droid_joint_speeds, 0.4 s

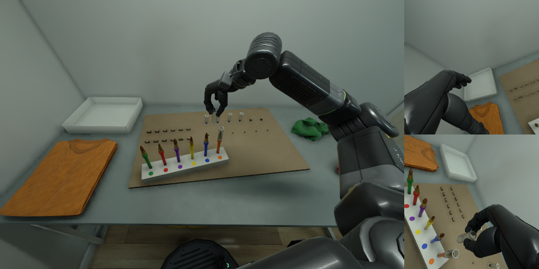R joints 81 54 -55 116 76 -84 29, 463 -190 1071, 0 -1 -100, 88 48 -1, 11, tips 15 34 124, 23 59 125, 7 62 125, -10 43 56, -22 42 51. L joints 121 17 -52 59 63 -115 33, 524 152 1371, 0 0 -100, -100 0 0, 96, tips 15 12 123, 21 -106 124, 4 -106 125, -13 -107 122, -28 -104 102. Torso joints 285. Base. Head -17 44. Camera 94 -25 1376, 66 -21 -72, -29 -96 1

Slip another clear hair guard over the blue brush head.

[-0.04, -0.09, -0.06, 0.17, -0.10, 0.03, 0.17, 1.00, 0.000, -0.010, 0.005, 0.000, 0.004, 0.001, -0.002, 0.004, 0.001, 0.000, 0.000, 0.000, 0.000, 0.000, 0.000, 0.00, 0.00, 0.00, 0.00, 0.00, 0.00, 0.00, 0.00, 0.000, 0.000, 0.000, 0.000, 0.000, 0.000, 0.000, 0.000, 0.000, 0.000, 0.000, 0.000, 0.000, 0.000, 0.000, 0.000, 0.000, 0.000, 0.000, 0.00, 0.00]
